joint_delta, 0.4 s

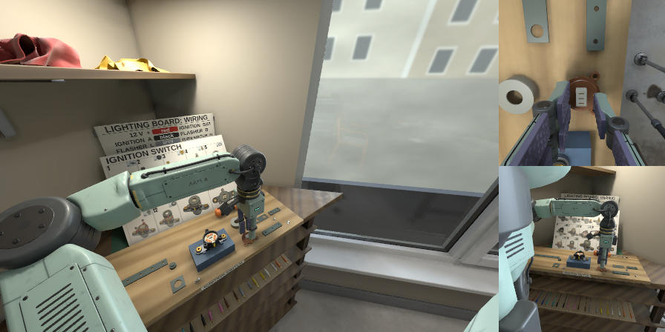R joints -30 109 76 118 -114 -93 -6, 561 -222 58, 0 0 -100, -100 -9 0, 24. Torso joints 586. Base. Camera 236 -44 484, 77 -43 -47, -48 -87 0

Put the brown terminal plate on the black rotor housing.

R497492509513515511490500 B500500500
